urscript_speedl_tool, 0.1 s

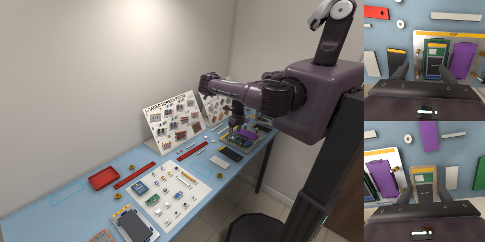R 541 683 1189, 0 100 0, 73 0 68, 64. L 324 685 1003, 0 100 1, 73 0 68, 79. Base. Camera 774, -1 51 86, 100 1 0

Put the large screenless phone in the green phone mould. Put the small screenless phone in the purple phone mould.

speedl(in_tool([0.024, -0.240, 0.001, -0.01, 0.00, -0.07]), a=5) # right
rq_move(127) # right
speedl(in_tool([0.010, -0.222, -0.003, 0.01, 0.02, 0.24]), a=5) # left
rq_move(73) # left
set_base([0.000, 0.000, 0.00])
